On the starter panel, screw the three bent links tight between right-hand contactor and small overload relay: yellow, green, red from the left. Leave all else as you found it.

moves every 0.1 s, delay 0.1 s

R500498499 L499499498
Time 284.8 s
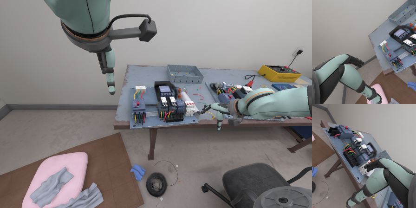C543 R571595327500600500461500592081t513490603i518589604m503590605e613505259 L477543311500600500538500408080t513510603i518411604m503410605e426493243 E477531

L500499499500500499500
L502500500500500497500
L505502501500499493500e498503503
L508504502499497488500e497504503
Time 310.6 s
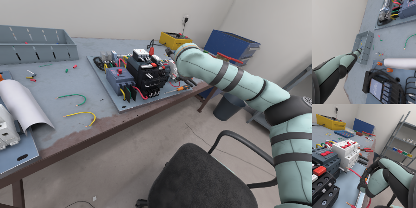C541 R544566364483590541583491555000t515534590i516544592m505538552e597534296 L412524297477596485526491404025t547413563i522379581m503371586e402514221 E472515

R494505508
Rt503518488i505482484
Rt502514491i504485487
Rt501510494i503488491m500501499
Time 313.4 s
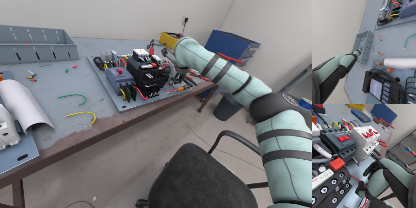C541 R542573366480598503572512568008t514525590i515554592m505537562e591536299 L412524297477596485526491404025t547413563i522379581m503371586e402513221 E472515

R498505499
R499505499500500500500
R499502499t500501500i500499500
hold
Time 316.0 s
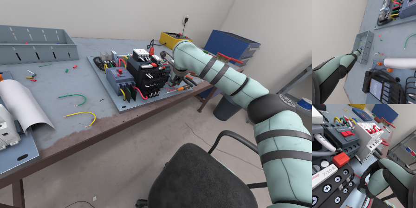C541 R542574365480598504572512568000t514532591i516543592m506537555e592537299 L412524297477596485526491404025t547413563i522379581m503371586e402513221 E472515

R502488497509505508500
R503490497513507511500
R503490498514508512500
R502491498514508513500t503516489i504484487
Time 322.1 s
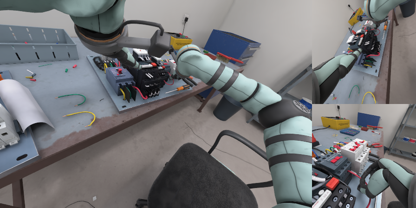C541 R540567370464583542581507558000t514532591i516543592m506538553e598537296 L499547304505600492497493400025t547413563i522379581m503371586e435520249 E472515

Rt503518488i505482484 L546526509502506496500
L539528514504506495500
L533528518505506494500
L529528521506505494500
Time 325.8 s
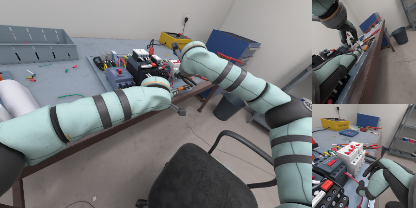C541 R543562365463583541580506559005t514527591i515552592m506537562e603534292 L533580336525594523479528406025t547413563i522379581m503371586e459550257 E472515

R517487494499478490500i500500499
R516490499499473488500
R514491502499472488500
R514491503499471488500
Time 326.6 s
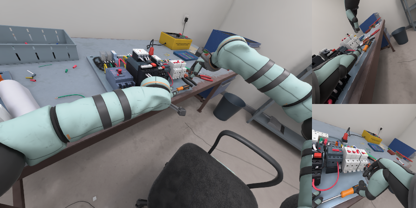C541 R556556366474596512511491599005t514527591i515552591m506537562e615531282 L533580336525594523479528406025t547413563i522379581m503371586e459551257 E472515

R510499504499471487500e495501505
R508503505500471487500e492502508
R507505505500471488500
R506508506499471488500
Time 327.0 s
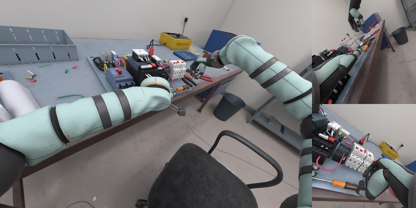C541 R561557368489599502467494594005t514527591i515552591m506537562e613531284 L533580336525594523479528406025t547413563i522379581m503371586e459551257 E472515

R505507505499473488500
R502504502500483492500
hold
hold
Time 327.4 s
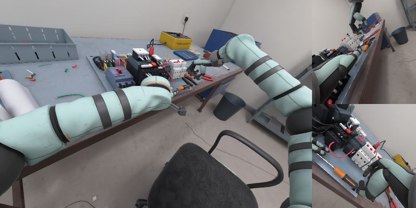C541 R563560370500600500443500582005t514527591i515552591m506537562e610533287 L533579336525594523479528406025t547413563i522379581m503371586e459550257 E472515

hold
hold
Rt501500500i500500501
Rt501496505i499506507m499500507
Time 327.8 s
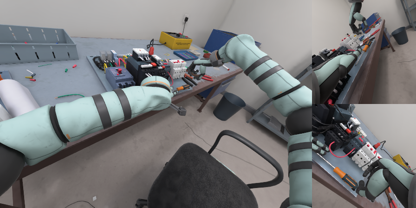C541 R563560370500600500444500583005t514527591i515552592m506537562e610533287 L533580336525594523479528406025t547413563i522379581m503371586e459550257 E472515

Rt500484513i498519514m499505523
Rt500473514i500530512m497527539
Rt499470507i503526505m499546534
Rt498478500i502515499m501544520
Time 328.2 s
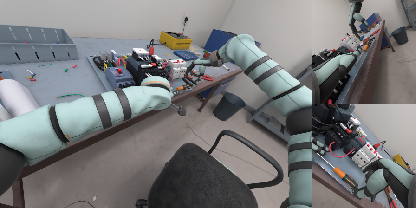C541 R563560370500600500444500583055t514502606i515582606m504557600e610533287 L533580336525594523479528406025t547413563i522379581m503371586e459550257 E472515

Rt498487498i502507499m499531505
Ri502504499m500515500
hold
hold
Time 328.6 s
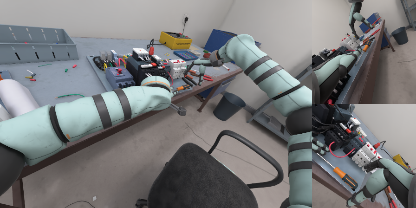C541 R563560370500600500444500583081t513490603i518587605m504588605e610533287 L533580336525594523479528406025t547413563i522379581m503371586e459550257 E472515

hold
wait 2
R499500499t500510501i500495500m500494500
R499502500500499500500t500516501i500489500m500488500
R498503501t500515501i500490500m500487500
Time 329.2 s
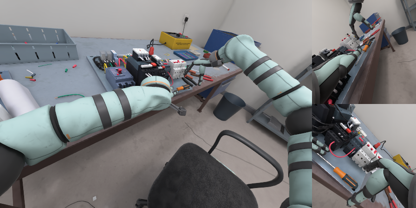C541 R563561370500600500443500582072t513498604i518581607m504584605e609534288 L533580336525594523479528406025t547413563i522379581m503371586e459550257 E472515

R498503501500499500500t500513500i500494499m500487500
R498503500t500512500i500493499m500488500
R498502500500499500500t500506500i500490500m500488500
R498502501t500506500i500490500m500495500
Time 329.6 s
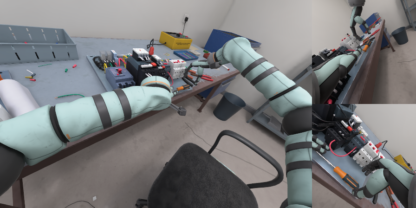C541 R562563371500600500442500581045t513512604i518570605m504568605e609535288 L533580336525594523479528406025t547413563i522379581m503371586e459550257 E472515

R498504501501499500500i500495500m499496500
R498508499m500499500
R499511498t501515497i500491498m500494499
R500512499t500503500i500497500m500499500
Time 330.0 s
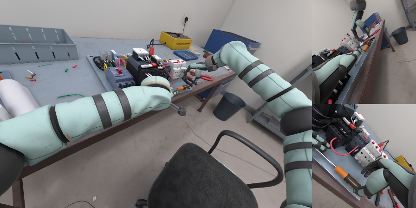C541 R561567371500600500441500581034t513517604i518563605m504564605e609536288 L533580336525594523479528406025t547413563i522379581m503371586e459550257 E472515

R500512499t500498500i500501500
R500510498i500504501
R500507498i500502500
R500505499
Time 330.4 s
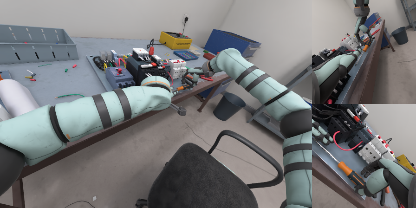C541 R562572371500600500441500581035t513516604i518564605m503563605e610537288 L533580336525594523479528406025t547413563i522379581m503371586e459550257 E472515

R499504499
R499502498
R500500498
hold
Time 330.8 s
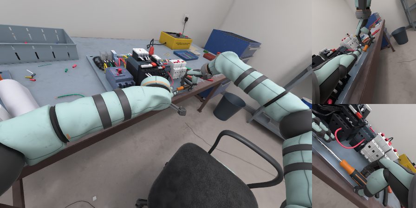C541 R561574371500600500441500581036t513516604i518564605m503564605e610538288 L533580336525594523479528406025t547413563i522379581m503371586e459550257 E472515

hold
hold
R499499499
hold
hold
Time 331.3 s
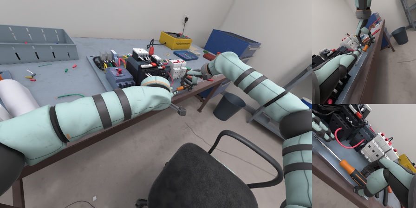C541 R561574372500600501441499581035t513516604i518563605m503563605e610538288 L533580336525594523479528406025t547413563i522379581m503371586e459550257 E472515

Rt500502500i500498500m500498500
Rt500505500i500496500m500496500
Rm500496500
Rt500504500i500496500m500496500
Rt500503500i500495500m500496500
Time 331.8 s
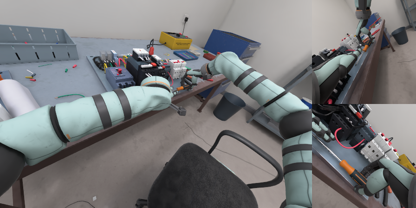C541 R561574372500600501441499581028t513520604i518561605m504560605e610538288 L533580336525594523479528406025t547413563i522379581m503371586e459550257 E472515

Rt500503500m500496500
Rt500503500i500495500m500496500
Rt500503500i500495500m500496500
Rt500499500i500495500m500495500
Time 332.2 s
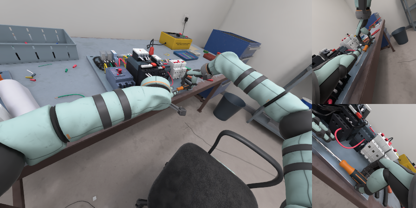C541 R561574372500600501441499581022t513522604i518557605m504556605e610538288 L533580336525594523479528406025t547413563i522379581m503371586e459550257 E472515

Ri500495500m500501500
Ri500494500
Ri500494500
Rt500502500i500498499m500499500
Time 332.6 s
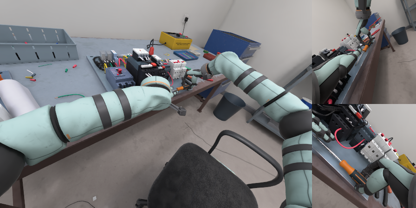C541 R561574372500600501441499581022t513520604i518553606m503556605e610538288 L533580336525594523479528406025t547413563i522379581m503371586e459550257 E472515

Rt501507499i500497498m500497499
Rt501512498i500494498m500495499
Rt501512497i499493498
R501499499i499492498m500496499
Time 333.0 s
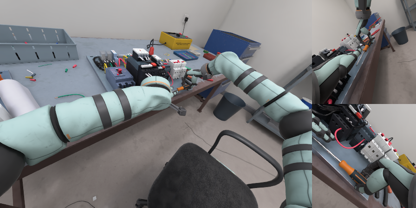C541 R561574372500600501441499581018t513523604i518552605m503554605e610538288 L533580336525594523479528406025t547413563i522379581m503371586e459550257 E472515

R506498503i499491498m500496499
R512497507
R516496510i500492497
R517497511500501500500
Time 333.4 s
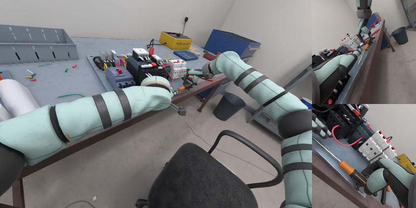C541 R565574374500600500441500581016t513523604i517551606m503553605e609539289 L533580336525594523479528406025t547413563i522379581m503371586e459550257 E472515

R513497509500506500500
R507497506500511500500
R500497502501515499500
R496498499501516499500
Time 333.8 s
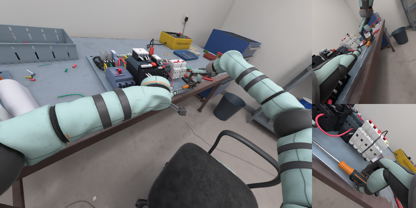C541 R570574378500600500451500587016t513523604i518551605m503552605e608539289 L533579336525594523479528406025t547413563i522379581m503371586e459550257 E472515

R495499497500514500500
R495500497500511500500
R497500498500507500500
hold
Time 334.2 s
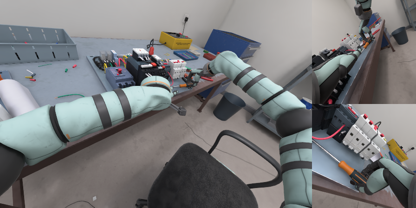C541 R568574378500600500469500595015t513523604i518551605m503552605e608538289 L533579336525594523479528406025t547413563i522379581m503371586e459550257 E472515

hold
hold
hold
Rt502519494i499488496m500494498
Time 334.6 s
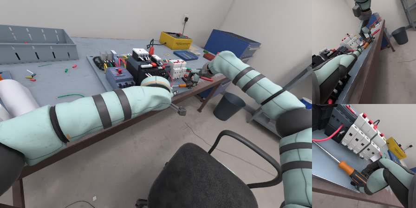C541 R568574378500600500470500595015t512524604i518551605m503552605e608538289 L533580336525594523479528406025t547413563i522379581m503371586e459550257 E472515

Rt504530487i499481491m501490495
Rt505534484i499478489m501489495
Ri500477489
Rt502518491i501483492m500495498
